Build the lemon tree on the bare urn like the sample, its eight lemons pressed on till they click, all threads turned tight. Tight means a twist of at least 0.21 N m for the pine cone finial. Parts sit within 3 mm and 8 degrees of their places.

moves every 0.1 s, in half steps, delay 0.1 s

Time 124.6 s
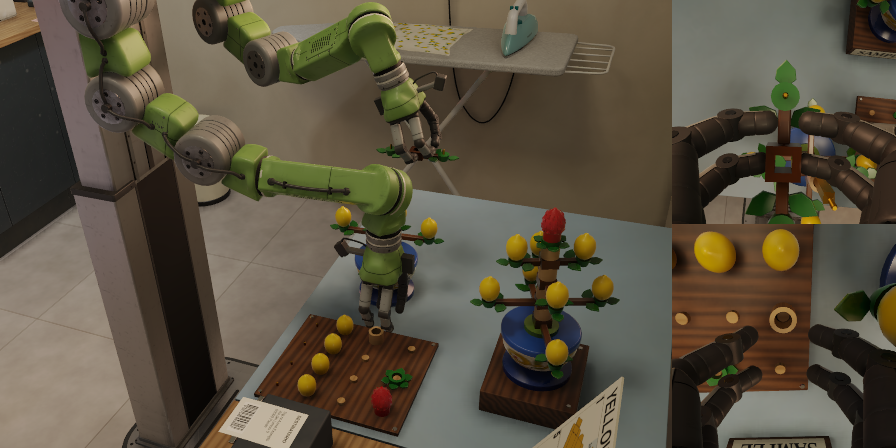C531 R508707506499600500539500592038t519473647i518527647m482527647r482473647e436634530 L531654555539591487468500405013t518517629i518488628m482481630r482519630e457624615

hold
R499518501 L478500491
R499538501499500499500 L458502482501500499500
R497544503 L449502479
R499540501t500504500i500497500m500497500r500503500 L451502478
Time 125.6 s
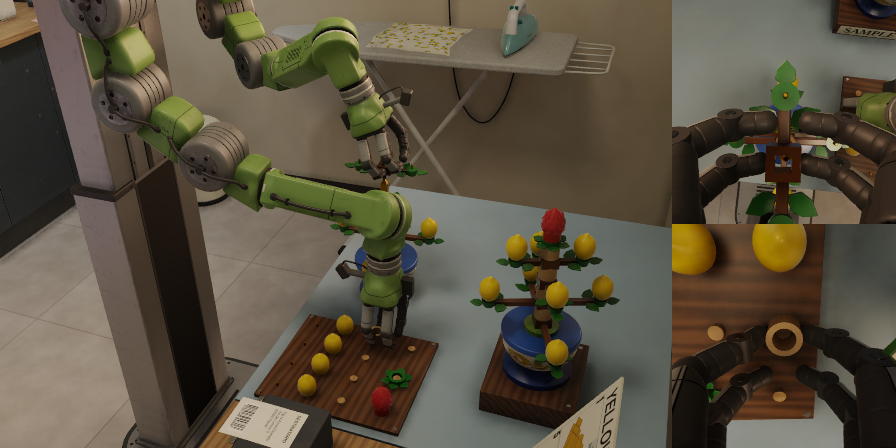C531 R508719506500600500539500592024t519480647i518521647m482517646r482483646e437637530 L516658547539591488469501405013t518517629i518488628m482481630r482519630e452626616

Rt500508497i500489496m500493497r500507497 L499534501
R499500501t500508498i500489497m500496499r500504499 L499544501
L499552501
L497546503
L500534503
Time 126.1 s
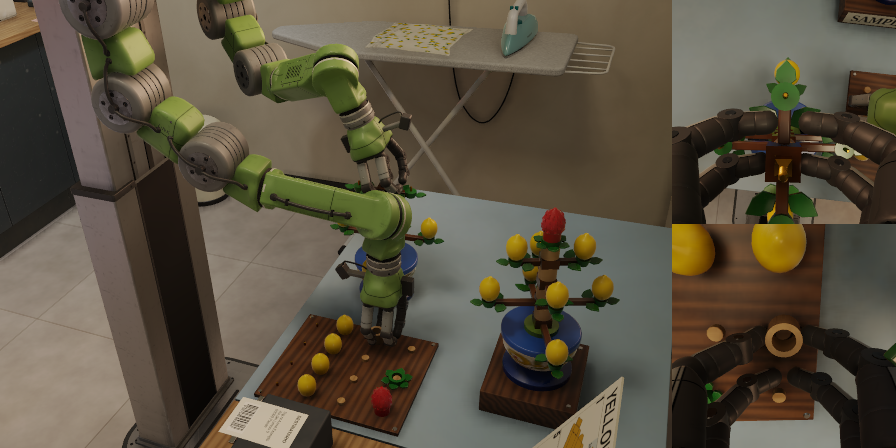C531 R508719506500600500539500592023t519481647i518520646m482510643r482490643e437637530 L516670547539591489469502405013t518517629i518488628m482481630r482519630e450630617

L499518501
hold
hold
hold
R499486501 L499500501501500504500t500501500i500499500m500505498r500495498
R499474501 L499500501501500507500t500505501i500492502m500499499r500501499
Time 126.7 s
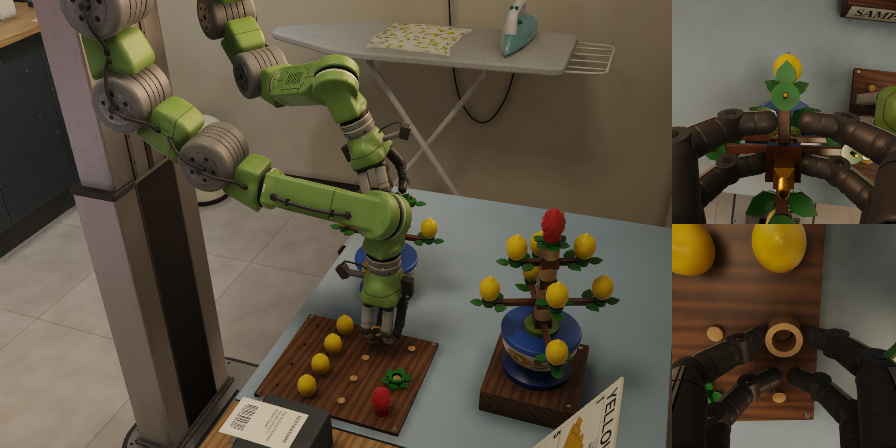C531 R508719506500600500539500592023t519481647i518520646m482510644r482490643e437637530 L516673547539591488469501405013t518517629i518488628m482481630r482519630e450632618

R501464501 L499498501501500504500t500510502i500486503m500492501r500508501
R504460504 L499498501t500510502i500485503m500490501r500510501
R505456509 Li500490501
R507454510 L497494503m500496500
R514448512 L497472503
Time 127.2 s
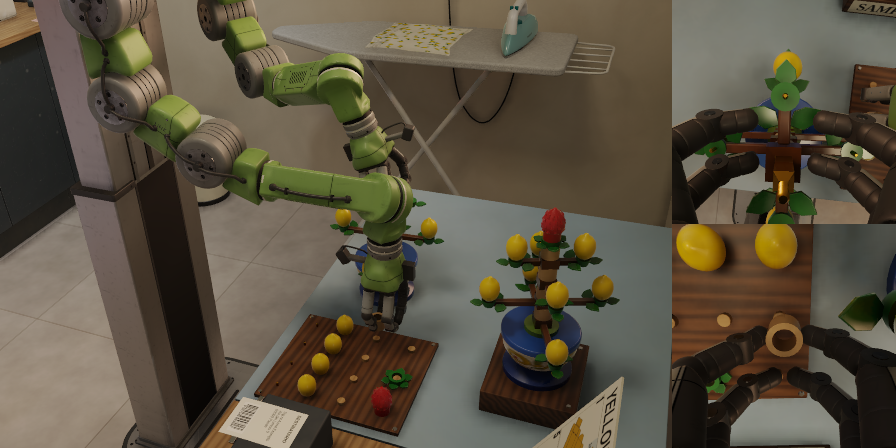C531 R509710507500600500540500592023t519481647i518520647m482510644r482490643e436635530 L516673547537592489469501405039t518528631i518473631m482472631r482527631e451631617

R518444516 L500446503
R519442517e517472503 L503434506e504488493
R518444519 L505432511
R519444520 L518432530501500507500
R519440520e513490502 L530438551503500511500e518456502
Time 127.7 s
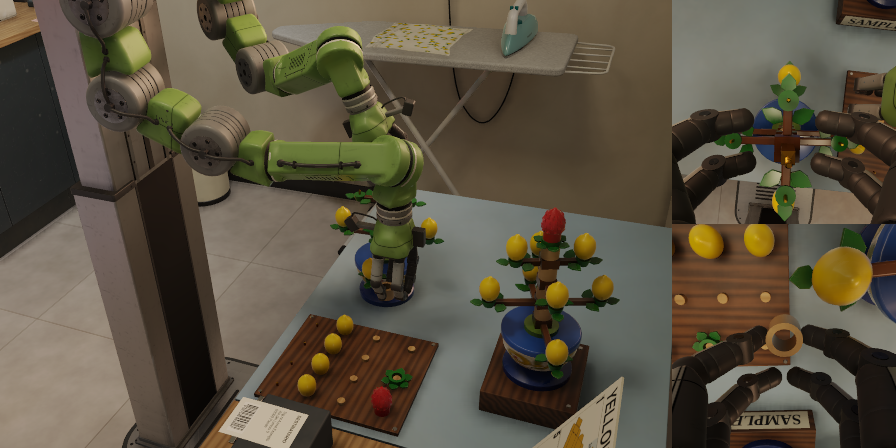C531 R514696511500600500540500592023t519481647i518520647m482510644r482490643e439630531 L516660548537592489469501405042t518529631i518471631m482471631r482529631e452628615

R521426530e511500500 L541468571504500513500e521470510
R518416544e513500504 L547502583505500514500e521490513
R513412554 L549530586504500516500
R507414562 L549542583505498514500
R500418569 L547548580505498514500
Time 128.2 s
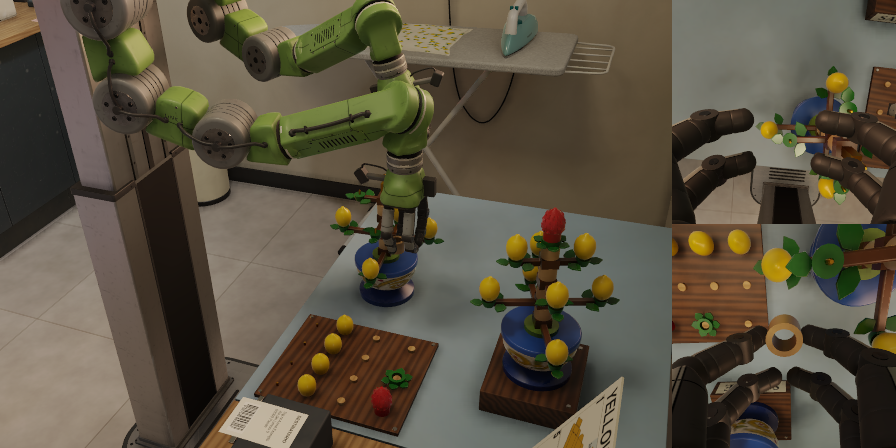C531 R519676520501600500540500592023t519481647i518520647m482510644r482490643e444627534 L528655567524597492468500405042t518529631i518471631m482471631r482529631e457623618

R493424573 L545550579505500511500
R489426575 L547550577504500510500
R487430573 L545552579505500511500
R489444563 L545552579505500511500
R493462548 L547552577505500511500
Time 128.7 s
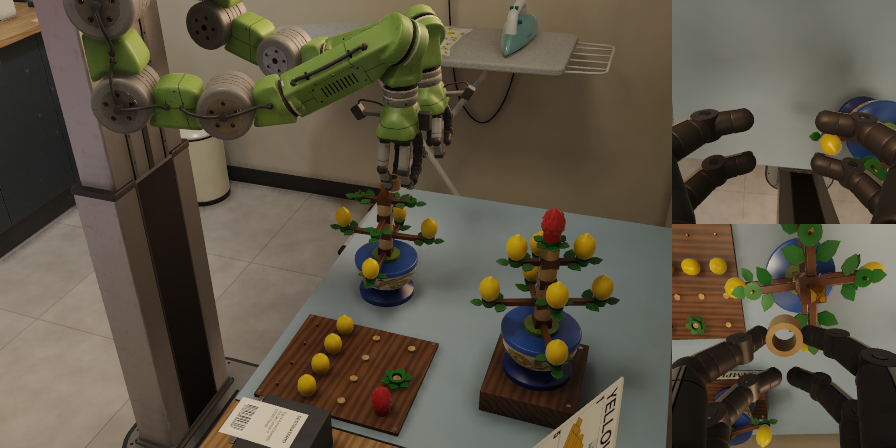C531 R518655539501600499540500592023t519481647i518520647m482510644r482490643e444617541 L541669588512599496469500405042t518529631i518471631m482471631r482529631e464624622

R495480527 L545548573505500511500
L541544569504500510500
L532534553504500507500
L519522534503500503500
L507508516
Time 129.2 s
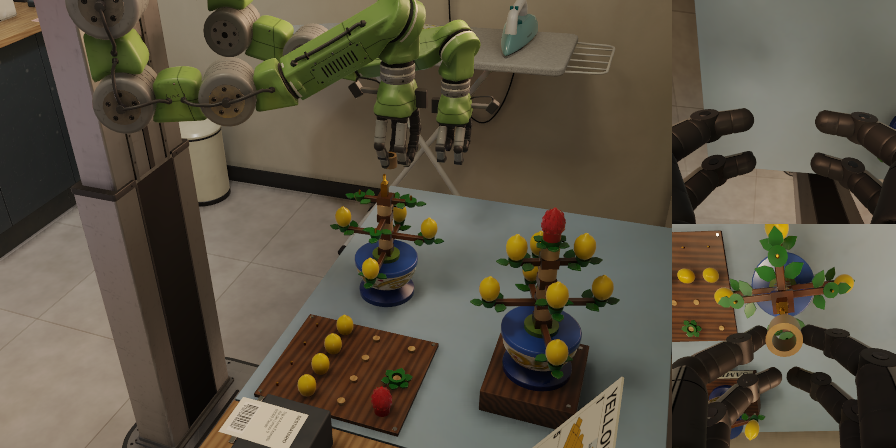C531 R517650546500600500540500592023t519481647i518520647m482510644r482490643e444613543 L552682607501600500469500405042t518529631i518471631m482471631r482529631e476624624

hold
hold
L496498499500500500500
hold
hold
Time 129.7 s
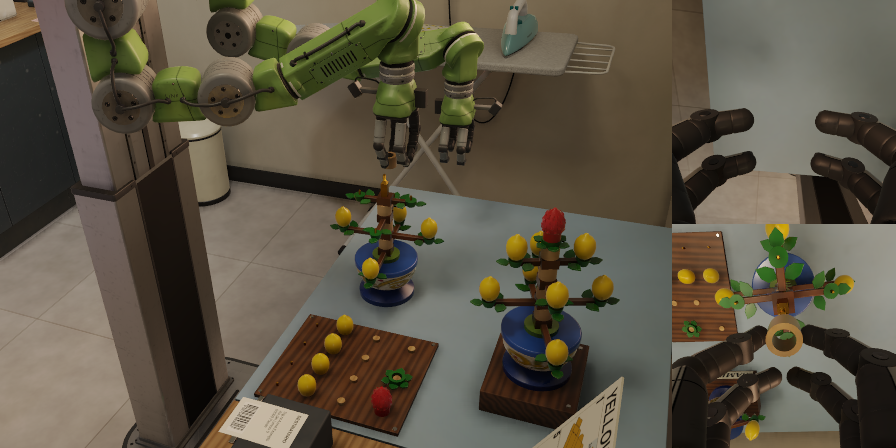C531 R517650546500600500540500592023t519481647i518520647m482510644r482490643e444613543 L553684609500600500469500405042t518529631i518471631m482471631r482529631e477624625

hold
R499500499 L497498497
hold
hold
hold
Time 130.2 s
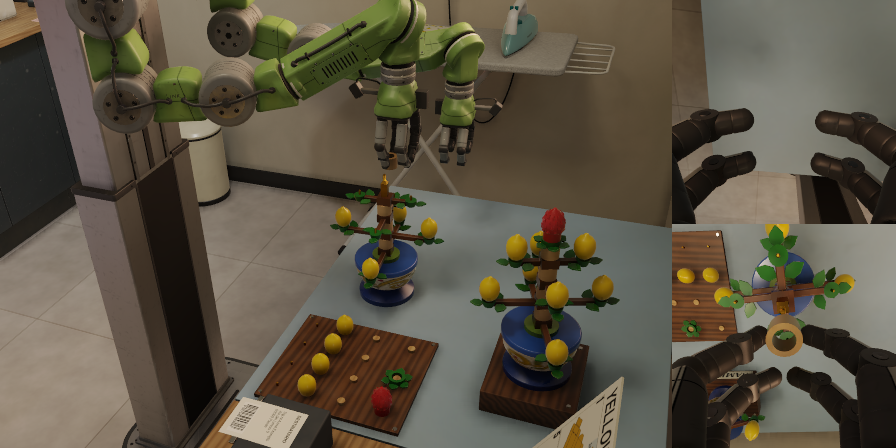C531 R518650546500600500539500592023t519481647i518520647m482510644r482490643e445613543 L554684609500600500469500405042t518529631i518471631m482471631r482529631e478624625

R486512503500500497500
R477526505e476520504
R482532504499500499500e480516502
R492532500e491512503
R496536499e496514499
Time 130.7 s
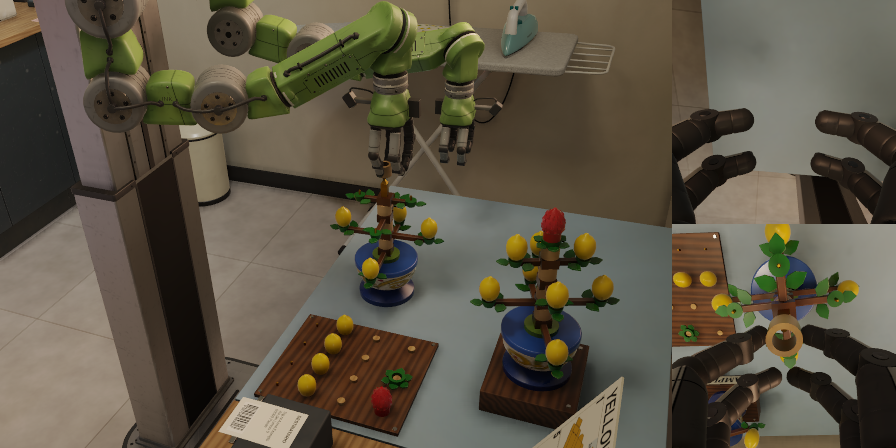C531 R515656547501600499539500592023t519481647i518520647m482510644r482490643e441617543 L554684609500600500469500405042t518529631i518471631m482471631r482529631e478624625

R499538499
R499538499
R497532500
hold
R496504499
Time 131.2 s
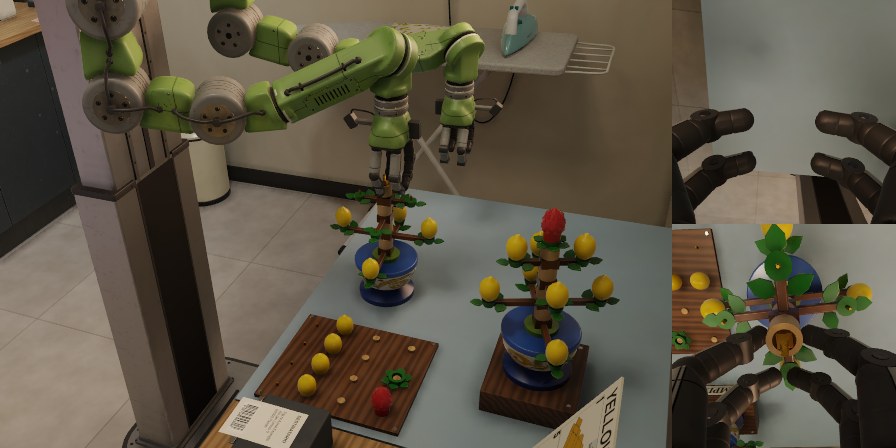C531 R515665547501600499540500592023t519481647i518520647m482510644r482490643e439622543 L554684609500600500469500405042t518529631i518471631m482471631r482529631e478624625

hold
hold
R497498500499500496500t500506498i500491498
R497496500497500494500t500502499i500497499
R496498501499500496500t500499500i500501500m500501500r500499500
